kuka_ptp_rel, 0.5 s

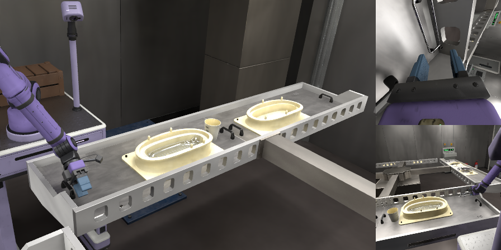R joints 35 48 42 132 18 -50 51, 821 -70 979, 82 -1 -57, 57 1 82, 49. Camera 1899 -543 1850, -67 59 -45, 64 77 7

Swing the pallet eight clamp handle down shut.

PTP_REL {A1 3.93, A2 -15.37, A3 4.58, A4 3.07, A5 6.36, A6 10.87, A7 1.61}
GRIP(93.6)
